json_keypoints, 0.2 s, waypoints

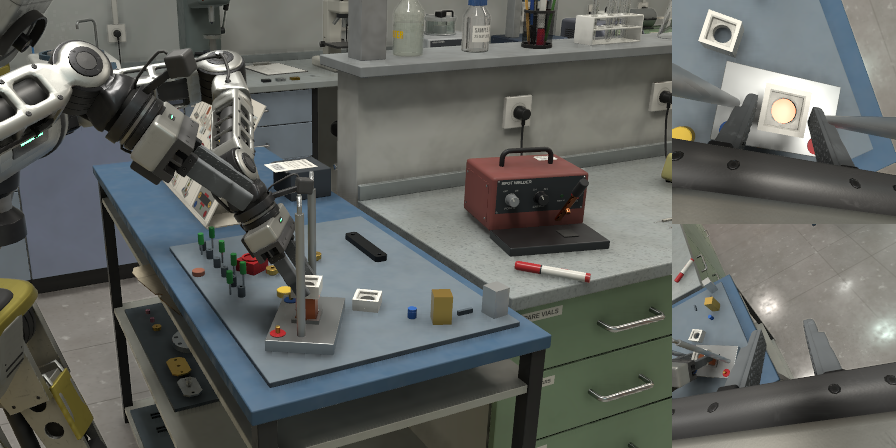R 460 -243 342, 77 14 -62, 17 -98 0, 41. L 499 59 94, 53 -3 -85, -6 -100 0, 54. Base. Camera 618 -1064 607, -6 94 -34, 100 6 0
{"right": {"points": [366.6, -259.4, 416.4, 454.3, -212.9, 342.4, 464.9, -272.9, 342.2]}, "left": {"points": [435.7, 63.2, 196.2, 496.7, 22.3, 94.3, 500.9, 96.5, 94.2]}, "base": [0.0, 0.0, 0.000]}

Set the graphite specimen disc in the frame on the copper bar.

{"right": {"points": [366.9, -259.0, 416.7, 454.5, -212.9, 342.4, 464.8, -272.9, 342.2]}, "left": {"points": [422.4, 63.1, 207.1, 484.3, 23.0, 105.4, 487.7, 97.2, 105.3]}}
